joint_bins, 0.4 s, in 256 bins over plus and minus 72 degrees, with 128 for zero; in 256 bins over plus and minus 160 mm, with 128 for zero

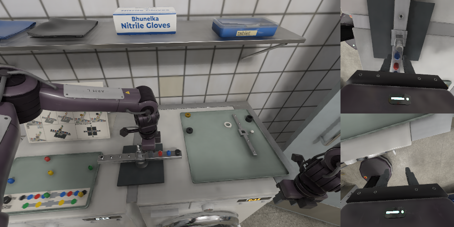R joints 103 81 -124 115 -69 -7 -60, 369 -369 80, 0 0 -100, 4 -100 0, 46. L joints 99 28 -117 92 -67 7 74, 504 135 100, 0 0 -100, 98 18 0, 32. Torso joints 812. Base. Camera 144 12 678, 72 8 -69, 11 -99 0

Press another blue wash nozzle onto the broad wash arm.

128 128 128 128 128 128 128 106 143 139 131 140 118 137 127 73 128 128 128 128
